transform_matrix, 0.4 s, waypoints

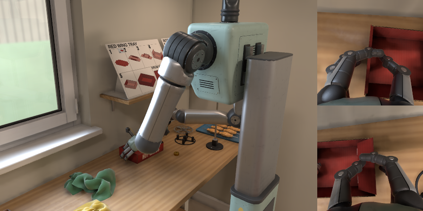R 576 -150 62, 60 1 -80, 2 -100 0, 20, tips 0 -19 145, 23 -13 129, 0 19 147, -23 29 147. L 571 46 36, 61 3 -79, 3 -100 -1, 59, tips 0 31 145, 23 17 123, 0 -46 147, -23 -31 147. Base. Camera -466 955 757, 64 -71 -31, -74 -67 0
right matrix: 0.803 0.016 0.596 0.576 0.014 -1.000 0.009 -0.150 0.596 0.001 -0.803 0.062; gripper: 0.020; thumb: 0.000 -0.019 0.145; index: 0.023 -0.013 0.129; middle: 0.000 0.019 0.147; ring: -0.023 0.029 0.147
left matrix: 0.790 0.033 0.612 0.571 0.019 -0.999 0.028 0.046 0.612 -0.010 -0.790 0.036; gripper: 0.059; thumb: 0.000 0.031 0.145; index: 0.023 0.017 0.123; middle: 0.000 -0.046 0.147; ring: -0.023 -0.031 0.147
base: 0.000 0.000 0.000

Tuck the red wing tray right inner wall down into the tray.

right matrix: 0.803 0.016 0.595 0.577 0.013 -1.000 0.008 -0.150 0.596 0.001 -0.803 0.054; gripper: 0.023; index: 0.023 -0.015 0.125; ring: -0.023 0.029 0.146
left matrix: 0.798 0.030 0.602 0.569 0.009 -0.999 0.038 0.046 0.603 -0.025 -0.798 0.029; index: 0.023 0.008 0.130; middle: 0.000 -0.045 0.146; ring: -0.023 -0.030 0.147
base: 0.000 0.000 -0.001
